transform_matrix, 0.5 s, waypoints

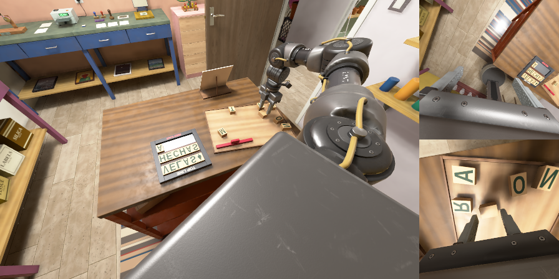R 362 -715 922, 0 0 -100, -96 28 0, 49. L 583 237 1314, 1 0 -100, 0 -100 0, 110. Base. Head -43 53. Camera 88 -51 1491, 45 -41 -79, -68 -73 -1
right matrix: -0.284 -0.959 0.000 0.362 -0.959 0.284 -0.001 -0.715 0.000 0.000 -1.000 0.922; gripper: 0.049
left matrix: 1.000 0.005 0.006 0.583 0.005 -1.000 -0.003 0.237 0.006 0.003 -1.000 1.314; gripper: 0.110
base: 0.000 0.000 0.000
head: -0.751 0.919

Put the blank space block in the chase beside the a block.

right matrix: -0.283 -0.959 0.000 0.363 -0.959 0.283 0.000 -0.714 0.001 0.000 -1.000 0.896; gripper: 0.036
left matrix: 1.000 0.005 0.006 0.583 0.005 -1.000 -0.004 0.237 0.006 0.004 -1.000 1.314
